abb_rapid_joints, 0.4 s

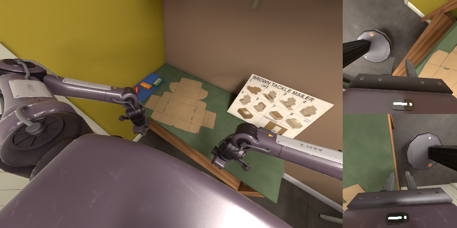R joints 80 34 -113 115 -67 -19 87, 333 -111 109, -1 0 -100, -99 13 1, 30. L joints 80 81 -117 125 -59 -22 58, 286 318 109, 0 0 -100, 94 34 0, 30. Torso joints 903. Base. Head 29 57. Camera 116 35 750, 47 26 -84, 48 -88 0
T_ROB_R: MoveAbsJ [80.3,33.7,-113.4,115.3,-67.0,-19.1,87.0], vmax, fine, tool0;
T_ROB_R: g_MoveTo 30.0;
T_ROB_L: MoveAbsJ [79.6,81.1,-117.2,125.1,-58.6,-21.9,58.3], vmax, fine, tool0;
T_ROB_L: g_MoveTo 30.2;
Set_torso [903.2];
Set_base [0.0,0.0,0.0];
Set_head [28.9,57.4];

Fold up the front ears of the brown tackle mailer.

T_ROB_R: MoveAbsJ [80.2,33.2,-113.3,114.2,-66.9,-18.5,86.6], vmax, fine, tool0;
T_ROB_L: MoveAbsJ [79.7,80.5,-117.1,124.2,-58.6,-21.2,58.2], vmax, fine, tool0;
Set_base [32.6,17.1,0.2];
